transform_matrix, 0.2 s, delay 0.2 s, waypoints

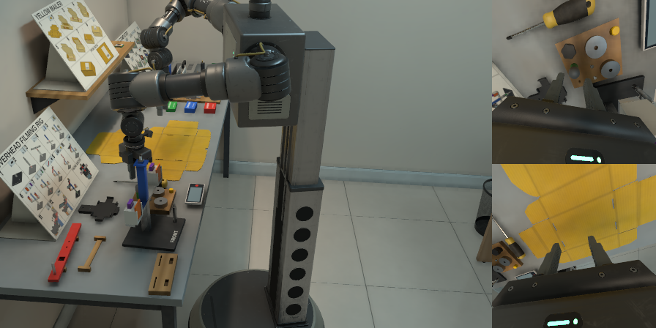R 339 -420 188, 0 0 -100, -36 -93 0, 53. L 436 -54 100, 0 0 -100, -70 72 0, 38. Base. Camera 338 1418 1002, -16 -85 -50, -99 16 4
right matrix: 0.934 -0.357 0.003 0.339 -0.357 -0.934 0.004 -0.420 0.002 -0.005 -1.000 0.188; gripper: 0.053
left matrix: -0.718 -0.696 0.001 0.436 -0.696 0.718 0.000 -0.054 -0.001 -0.001 -1.000 0.100; gripper: 0.038
base: 0.000 0.000 0.000

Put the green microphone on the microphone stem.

right matrix: 0.937 -0.348 0.002 0.339 -0.348 -0.937 -0.003 -0.420 0.003 0.002 -1.000 0.188
left matrix: -0.716 -0.699 0.002 0.436 -0.699 0.716 0.001 -0.054 -0.002 0.000 -1.000 0.088
base: 0.001 0.000 0.000
